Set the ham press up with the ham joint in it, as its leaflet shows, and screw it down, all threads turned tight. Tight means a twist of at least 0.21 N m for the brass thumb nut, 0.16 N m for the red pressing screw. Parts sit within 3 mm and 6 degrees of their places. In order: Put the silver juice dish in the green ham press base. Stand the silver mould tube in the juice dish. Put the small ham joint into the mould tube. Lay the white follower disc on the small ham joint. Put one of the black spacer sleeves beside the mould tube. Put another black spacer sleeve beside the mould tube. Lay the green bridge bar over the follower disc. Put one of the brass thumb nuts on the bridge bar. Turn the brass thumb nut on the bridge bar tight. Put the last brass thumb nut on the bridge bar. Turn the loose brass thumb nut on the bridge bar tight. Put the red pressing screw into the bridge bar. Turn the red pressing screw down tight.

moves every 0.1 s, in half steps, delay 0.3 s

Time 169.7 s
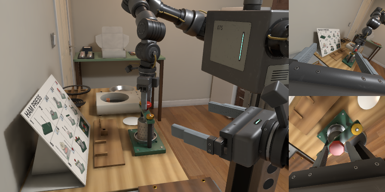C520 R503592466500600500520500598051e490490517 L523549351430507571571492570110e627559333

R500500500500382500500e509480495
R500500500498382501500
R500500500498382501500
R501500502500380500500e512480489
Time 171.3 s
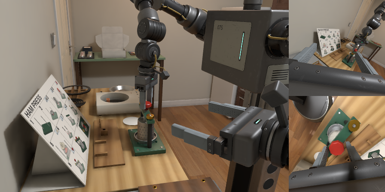C520 R503592466500600500456500410051e496480512 L523549351430507571571492570110e627559333

hold
hold
hold
R500500500500506500500
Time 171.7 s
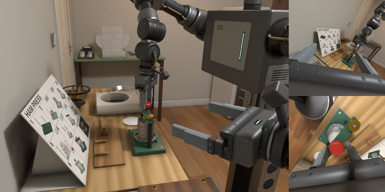C520 R503592466500600500456500410049e496480513 L523549351430507571571492570110e627559333

R500500500500542500500
R500500500500584500500
R500500500500612500500
R500500500500620500500
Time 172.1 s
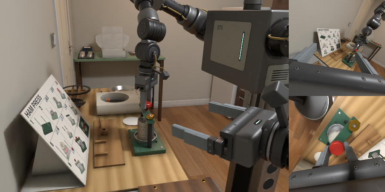C520 R503592466500600500453500412041e496480513 L523549351430507571571492570110e627559333

R500500500500620500500e489516509
R500500500500620500500
R500500500500618500500
R500500500499618498500e491516511
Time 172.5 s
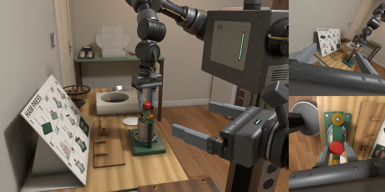C520 R503592466500600500404500474041e493484515 L523549351430507571571492570110e627559333

R500500500499620498500
R500500500499620498500
R500500500500620500500
R500500500500620500500e491516508
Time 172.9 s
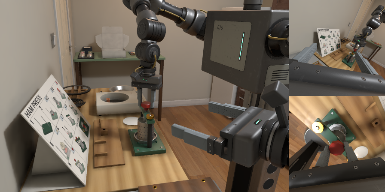C520 R503592466500600500413500550041e491488516 L523549351430507571571492570110e627559333

R500500500499618498500
R500500500499620498500
R500500500499618498500e494516505
R500500500499620498500
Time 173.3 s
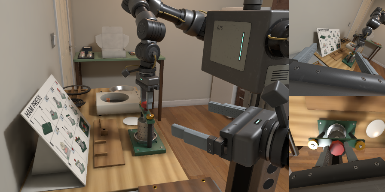C520 R503592466500600500474500597041e490491517 L523549351430507571571492570110e627559333

R500500500500620500500
R500500500500620500500
R500500500500618500500e494516505
R500500500500618500500
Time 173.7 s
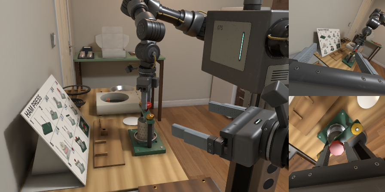C520 R503592466500600500550500586041e488495519 L523549351430507571571492570110e627559333

R500500500500618500490
R500500500497620500500e494516508
R500500500497618500500
R500500500500614500500e498502501
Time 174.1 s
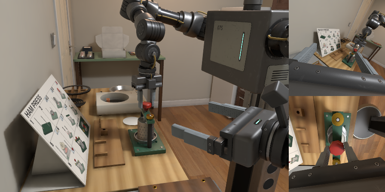C520 R503592466500600500597500525041e487498519 L523549351430507571571491570110e627559333

R500500500500576500500
R500500500500534500500
hold
hold
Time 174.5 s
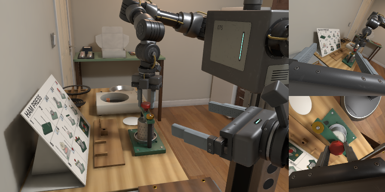C520 R503592466500600500592500461041e487500520 L523549351430507571571492570110e627559333

hold
R500500500500500500510
hold
hold
hold
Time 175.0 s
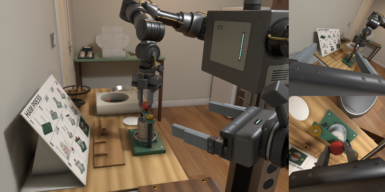C520 R503592466500600500589500454041e487500520 L523549351430507571571492570110e627559333

R501500502500476500500
R501500502500434500500e503486500
R500500503500398500500
R498500501500384500500
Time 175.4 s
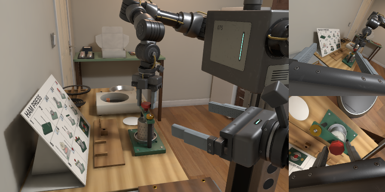C520 R503592466500600500589500455051e487500520 L523549351430507571571492570110e627559333

R500498500500382500500e508480493
R500498500501380502500
R500498500498380501500
R500500500500380500500
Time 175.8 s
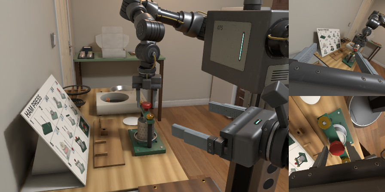C520 R503593466500600500599500517051e488496519 L523549351430507571571492570110e627559333

R498500501500382500500e508482493
R501500502501382502500
R501500502498382501500
R502500499500380500500e508484493
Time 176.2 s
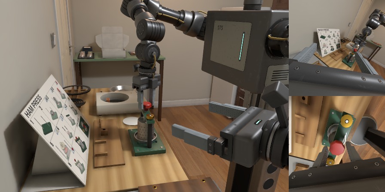C520 R503592466500600499565500576051e488494519 L523549351430507571571492570110e627559333

R500500500500380500500
R500500500500382500500
R498498501500382500500e510478494
R500498500500382500500
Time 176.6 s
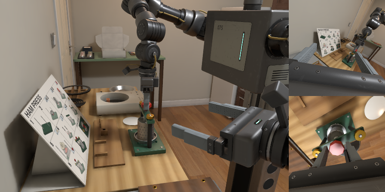C520 R503592466500600500492500600051e490491517 L523549351430507571571492570110e627559333

R500500500498382501500
R501500502498382501500
R500500500500382500500e511480491
R498500501500382500500
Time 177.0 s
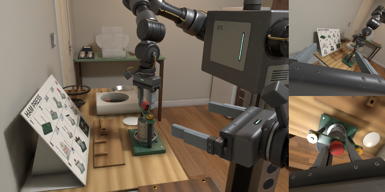C520 R503592466500600500418500557051e492486515 L523549351430507571571492570110e627559333

R500500500500382500500
R501500502500380500500
R500498500501380502500e515480487
R500498500500382500500
